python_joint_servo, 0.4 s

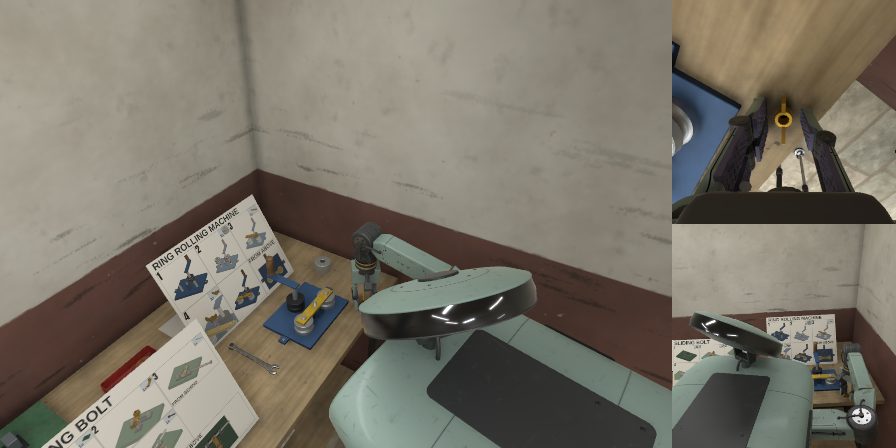R joints 101 100 -79 106 -77 98 -127, 551 -343 870, 0 0 -100, -71 -70 0, 37. Torso joints 571. Base. Camera -46 448 1843, 55 -61 -57, -74 -67 0
arm.servo_j([1.758, 1.744, -1.372, 1.853, -1.349, 1.712, -2.220])
arm.gripper.move(0.037)
torso.move(0.571)
base.move(0.000, 0.000, 0.000)

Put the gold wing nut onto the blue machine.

arm.gripper.move(0.000)
